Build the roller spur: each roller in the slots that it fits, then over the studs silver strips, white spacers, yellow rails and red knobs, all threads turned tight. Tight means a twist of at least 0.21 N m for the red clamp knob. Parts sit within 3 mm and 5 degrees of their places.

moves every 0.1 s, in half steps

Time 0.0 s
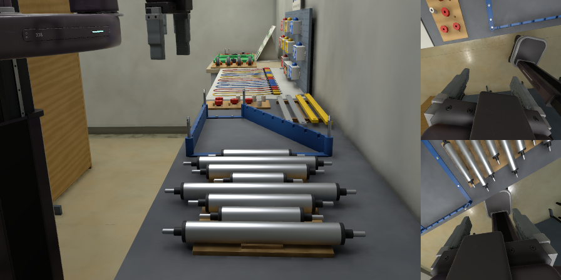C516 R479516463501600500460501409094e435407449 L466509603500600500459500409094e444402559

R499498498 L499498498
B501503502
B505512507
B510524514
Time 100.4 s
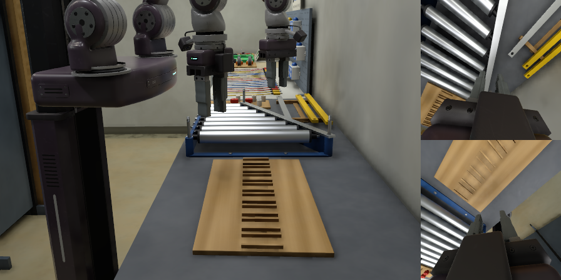C516 R499546462501600499435500424040e463430473 L546546542501600500593499537026e500439558

B495515500
B491526500
B488535500
B485544500
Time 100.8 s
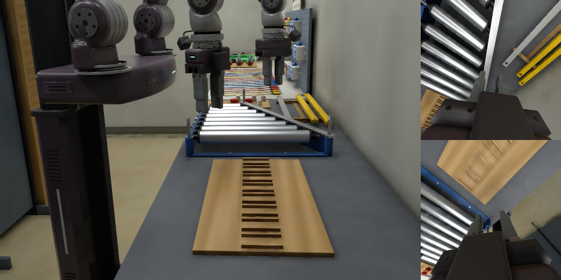C516 R497546475501600499435501424040e461430483 L544546555501600500593499537026e498439569

B482552500
B480557500
B479561500
L500498502 B479563500
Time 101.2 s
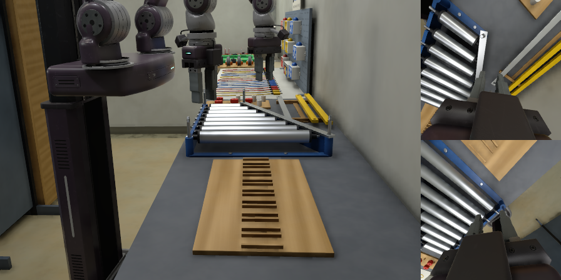C516 R494546501501600499435501424040e458430508 L540546581501600500593499537026e495439594

B479564500
B479562500
B480558499
B482553500
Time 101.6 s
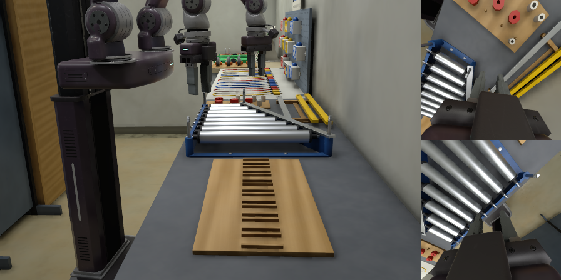C516 R491546529501600499435500424040e455430536 L537546609501600499593499537026e492439621

B484546500
B487538500
R499500496 B490528500
B494518500
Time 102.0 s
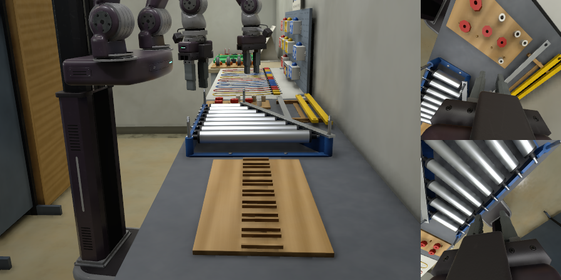C516 R489546544501600499435500424040e453430554 L535546625501600499593499537026e489439639

R500500494502500500500
hold
hold
hold
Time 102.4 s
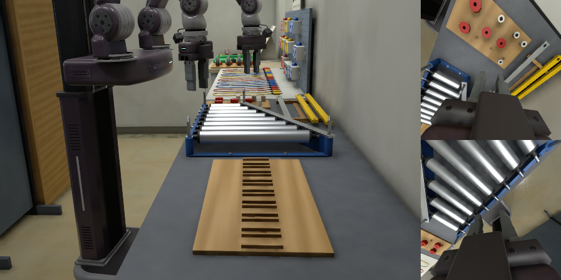C516 R489546544501600500435501424040e453430555 L535546624501600500593499537026e489439641

hold
hold
hold
hold
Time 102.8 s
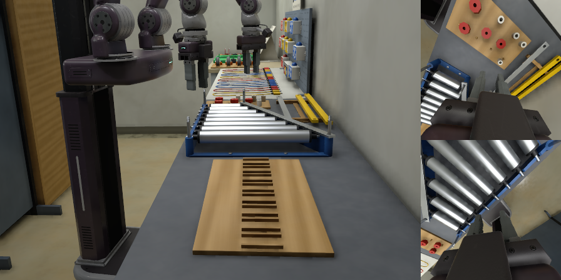C516 R489546545501600500435501424040e453430555 L535546625501600500593499537026e489439641

R488498489500504500500 L505504487500504500500
R477498476500508500500 L516508471500510500500
R466498462500512500500 L526514455500514500500
R457500450500514500500 L534518441500518500500
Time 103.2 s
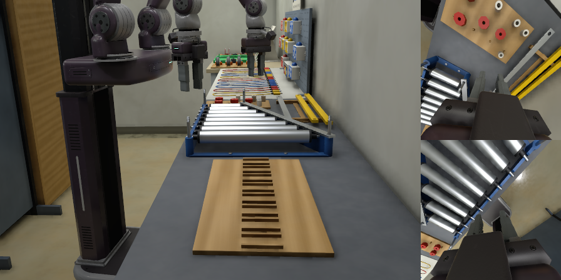C516 R483546538501600500430501429040e450430553 L539549618500600500596500530026e493442637

R446500437498518500500 L541524428500524500500
R438498428498522501500 L547528419499528498500
R435498424500522502500 L551528414499528498500
R435498424500522502500 L551528414498528500500
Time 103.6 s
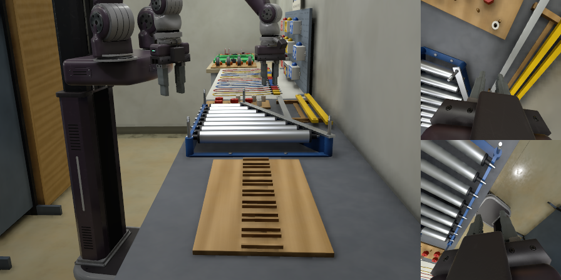C516 R471546523502600501420502440040e445429547 L550555600500600501599500510026e500453627

R436498426498522501500 L547528419498526500500
R439498431498522501500 L543526428499524498500
R447498441497518503500 L535522443499520498500
R456500454497514503500 L525520457497514497500
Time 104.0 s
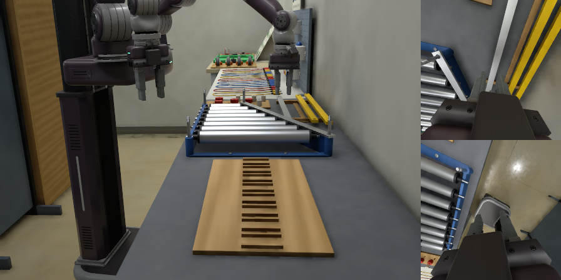C516 R459546509501600500412501452040e440430541 L558560585500600501600500494026e506468618

R471500470498510501500 L517516475497508497500
R482498483498506501500 L509510490
R491496494 L503504497
L500502500
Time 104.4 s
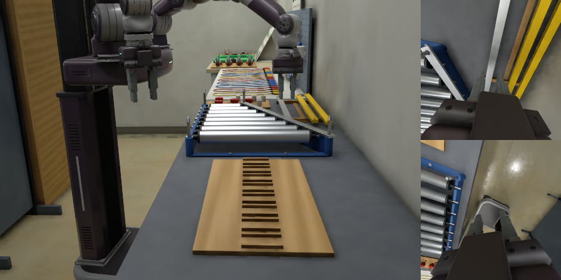C516 R456546505501600499410501456040e438430539 L560562582501600500600499492026e508473616

hold
L498500501500500500500
L498498501
R498498501
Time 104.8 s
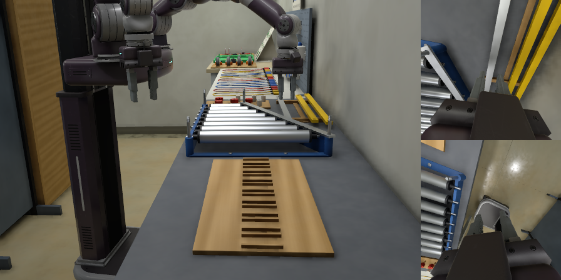C516 R456546505501600499410500456040e439430539 L560563582501600500600499492026e508473616

hold
hold
L499498504
R499498504
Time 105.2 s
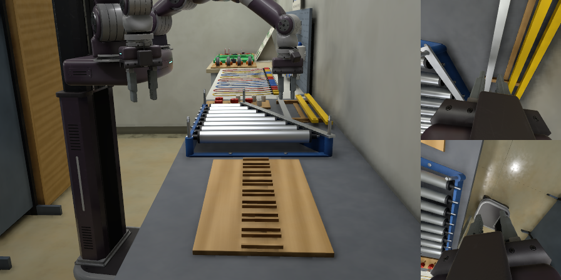C516 R456546505501600499410500456040e439430539 L560563583501600500600499492026e508473616

L499498504
L499498504
hold
hold
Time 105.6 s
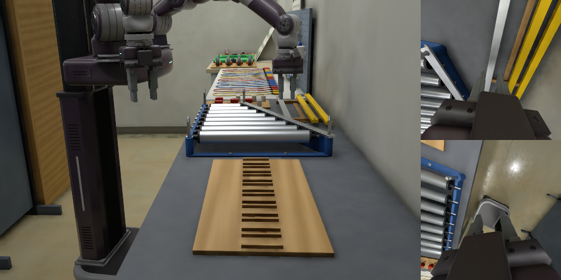C516 R456546505501600499410500456040e439430539 L560563583501600500600499492026e508473616

hold
hold
hold
L500502516
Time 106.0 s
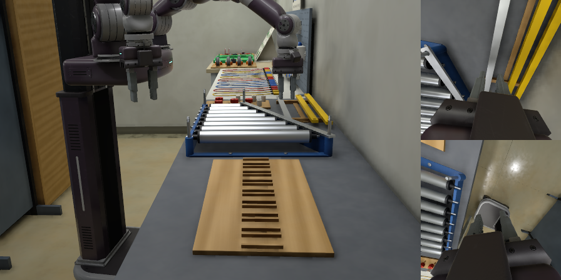C516 R456546505501600499410500456040e439430539 L560563583501600500600499492026e508473616

L501506535
L503512554
L503514569
L504522582
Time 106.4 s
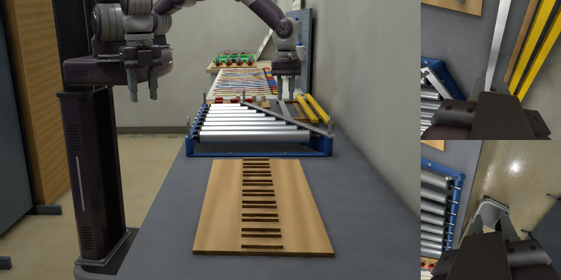C516 R456546505501600499410500456040e439430539 L561566595501600499600499491026e509470621

L505528584
L503534569
L502536550
L499532527
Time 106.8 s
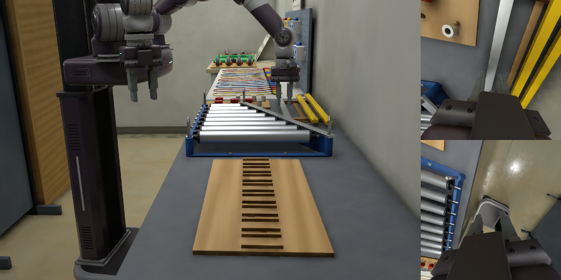C516 R456546505501600499410500456040e439430539 L562574608501600499600499492026e512471629

L499524510
L500512502
L498506500
hold
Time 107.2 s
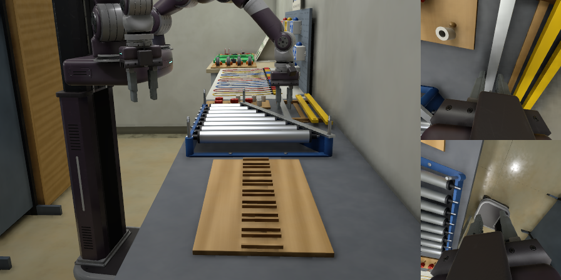C516 R456546505501600499410500456040e439430539 L562577609501600500600499492026e513474629

hold
hold
L500498502500500500474
hold
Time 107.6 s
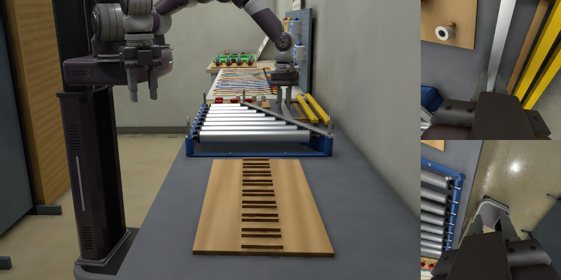C516 R456546505501600499410500456040e439430539 L562577609501600500600499492019e513474629

hold
hold
hold
hold
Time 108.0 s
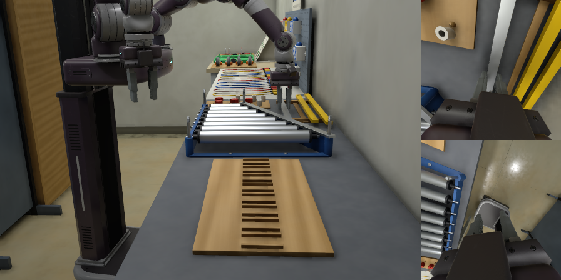C516 R456546505501600499410500456040e439430539 L562577609501600500600499492019e513474629

L498480501
L492462498
L479448486
L464442472
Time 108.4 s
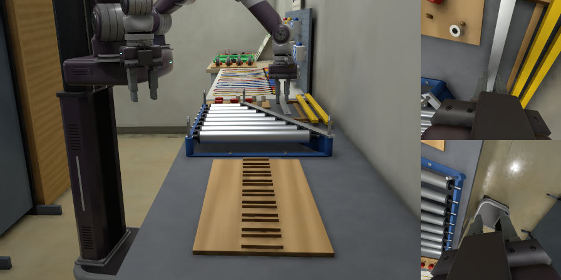C516 R456546505500600499410500456040e438430539 L559569606501600500600499492019e511468628

L445442457
L429446445
L423452439
L421456438
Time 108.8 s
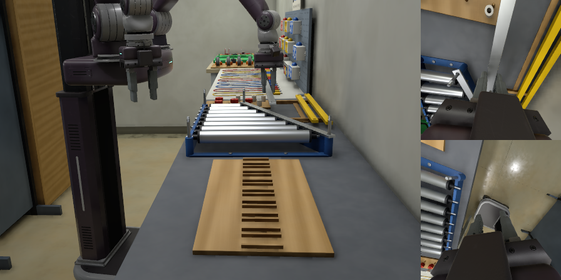C516 R456546505500600499410500456040e439430539 L545558595502600500600498492019e501457623

L419460438
L417460437
L417464436
L417470436
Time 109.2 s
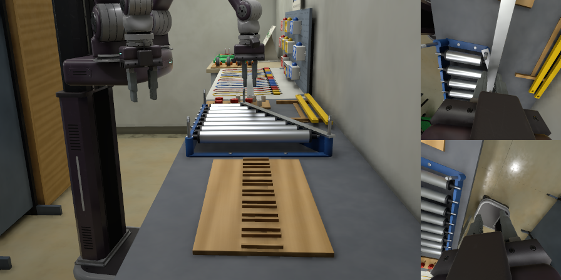C516 R456546505500600499410500456040e439430539 L527551581501600500600499492019e489449618

L416480433
L414488433
L414496433
L414502433
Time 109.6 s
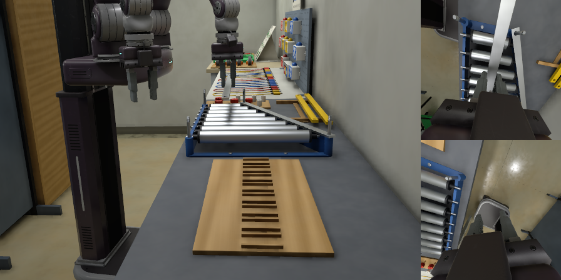C516 R456546505500600499410500456040e439430539 L509549566501600500600499492019e479447611

L414508433
L414508433
L417508436
L424508441
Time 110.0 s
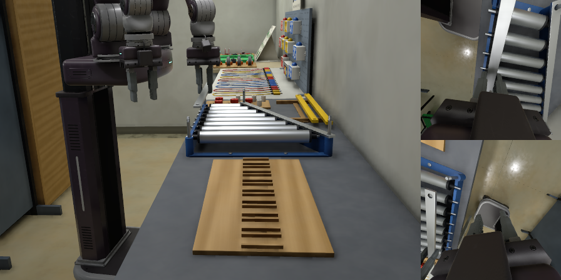C516 R456546505501600499410500456040e439430539 L491551552501600500600499492019e470450602

L438506453498500501500
L453504465
L469502478
L481500487
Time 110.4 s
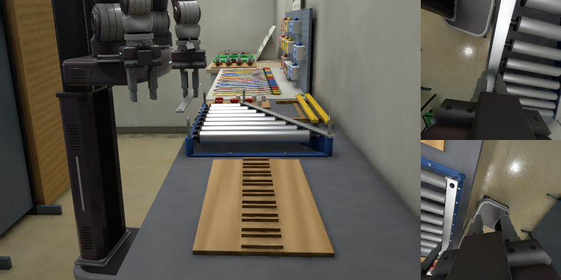C516 R456546505501600499410500456040e439430539 L482552545500600499600500492019e465452598

L491500494
L497498497
hold
hold
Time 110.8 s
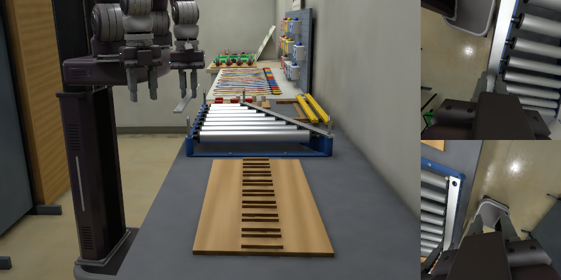C516 R456546505501600499410500456040e439430539 L481552544500600499600500492019e464453597

hold
hold
hold
hold
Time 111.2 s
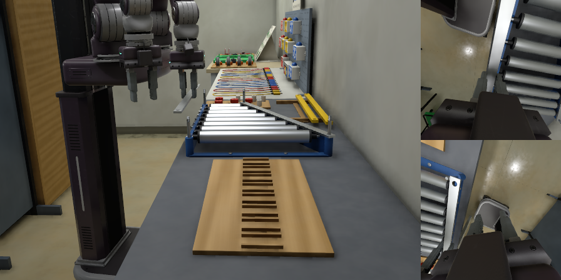C516 R456546505501600499410500456040e439430539 L481552544500600499600500492019e464453597

L514500502
L529502501
L529506499
L521512499
